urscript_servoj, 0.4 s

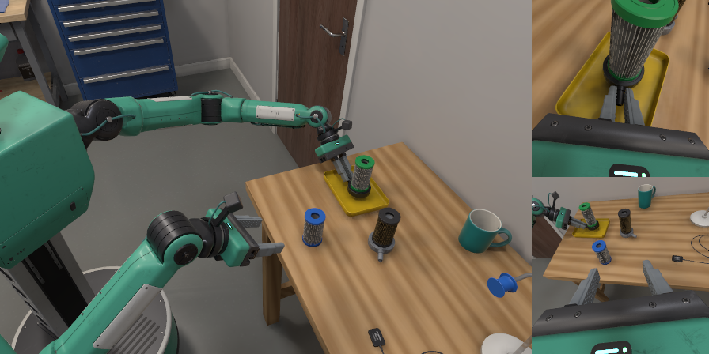R joints 72 5 -51 89 -117 67 4, 654 180 256, 35 77 -53, 91 -41 0, 68. L joints 23 68 -10 71 -80 58 -46, 652 663 36, 70 -31 -64, -40 -92 1, 13. Torso joints 535. Camera 918 -240 868, -39 62 -68, 85 53 0
servoj([1.2570, 0.0834, -0.8899, 1.5454, -2.0461, 1.1634, 0.0613]) # right
rq_move(98) # right
servoj([0.3991, 1.1792, -0.1689, 1.2379, -1.4029, 1.0068, -0.7998]) # left
rq_move(226) # left
set_torso([0.535])

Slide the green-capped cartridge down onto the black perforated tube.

servoj([1.2572, 0.0821, -0.8905, 1.5430, -2.0464, 1.1624, 0.0604]) # right
servoj([0.3885, 1.1738, -0.1672, 1.2344, -1.4003, 0.9971, -0.8105]) # left
rq_move(255) # left
